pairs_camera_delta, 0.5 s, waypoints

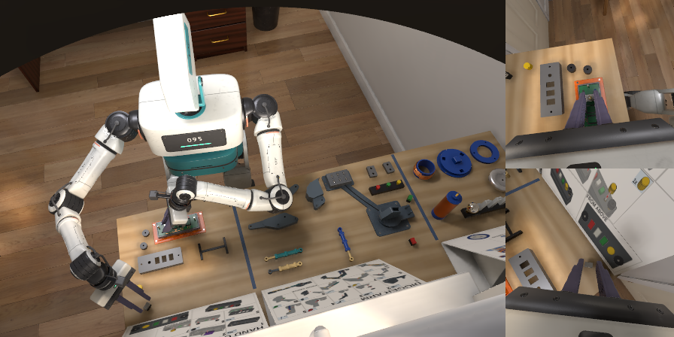R -348 422 1199, 39 63 67, -48 76 -44, 31. L -304 200 1343, -40 55 73, -25 -83 49, 19. Base. Camera 2062, -2 -51 -86

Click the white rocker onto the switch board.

R: position x=+5 y=+15 z=+25 rotation rx=-0.1 ry=-0.5 rz=-0.2 grip=+9 | L: position x=+0 y=+0 z=+1 rotation rx=+0.0 ry=+0.1 rz=-0.1 grip=+18 | base forward=+0 left=+0 turn_left=+0.0
